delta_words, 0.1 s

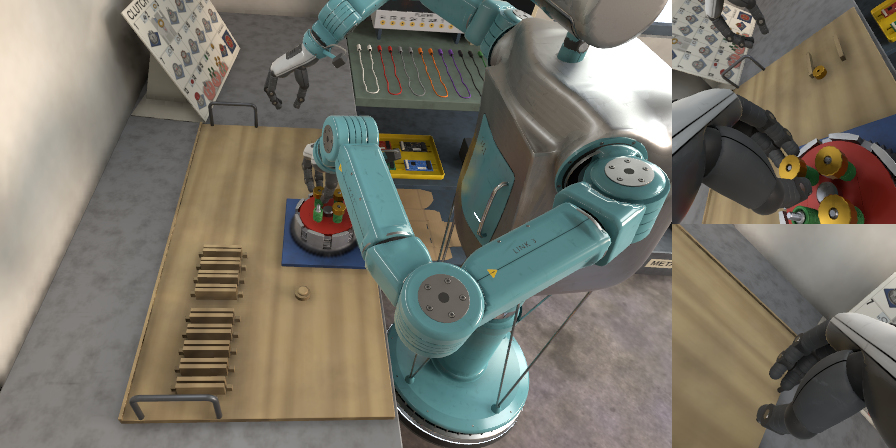R -66 582 945, 0 100 0, -100 0 -4, 26, tips 15 26 125, 24 68 125, 6 67 125. L 16 591 657, -2 100 -1, 44 0 -90, 22, tips 17 -28 124, 24 -65 125, 6 -65 125. Base. Camera 1552, 6 72 69, 100 -8 0

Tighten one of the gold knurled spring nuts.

R right 0 open 1t500500500i500500500m500501500 L right 0 tipaway 1 ccw 24 close 3t498497501i500498501m501503500 B500500500
